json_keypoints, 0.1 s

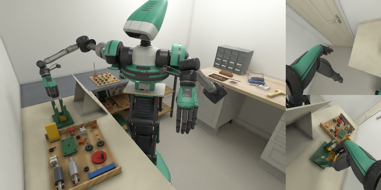R 127 -635 1057, -5 -6 -100, 59 80 -8, 23, tips 15 28 124, 21 67 125, 4 66 125, -13 65 122, -27 64 109. L 494 226 1235, 0 0 -100, -100 0 0, 96, tips 15 12 123, 21 -106 124, 4 -106 125, -13 -107 122, -28 -104 102. Base. Camera 1030 173 1631, -86 -15 -48, -19 98 2
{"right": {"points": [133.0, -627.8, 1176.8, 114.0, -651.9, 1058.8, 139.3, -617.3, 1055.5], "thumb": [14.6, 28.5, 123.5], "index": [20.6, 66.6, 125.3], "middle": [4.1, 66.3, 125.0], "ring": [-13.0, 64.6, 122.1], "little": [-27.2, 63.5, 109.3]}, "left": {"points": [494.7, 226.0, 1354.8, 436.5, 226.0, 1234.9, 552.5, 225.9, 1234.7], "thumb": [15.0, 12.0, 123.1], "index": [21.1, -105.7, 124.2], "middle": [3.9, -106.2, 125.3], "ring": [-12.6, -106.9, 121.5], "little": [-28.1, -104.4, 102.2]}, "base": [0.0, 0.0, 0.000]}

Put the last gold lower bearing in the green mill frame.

{"right": {"points": [127.8, -633.2, 1175.4, 112.3, -651.7, 1057.1, 129.3, -629.7, 1054.7], "thumb": [15.2, 58.8, 110.6], "index": [20.1, 47.4, 119.0], "middle": [4.7, 56.8, 121.4], "ring": [-11.5, 58.3, 120.0]}, "left": {"points": [495.2, 226.4, 1354.3, 436.9, 226.4, 1234.5, 552.9, 226.4, 1234.2]}, "base": [0.0, 0.1, 0.000]}
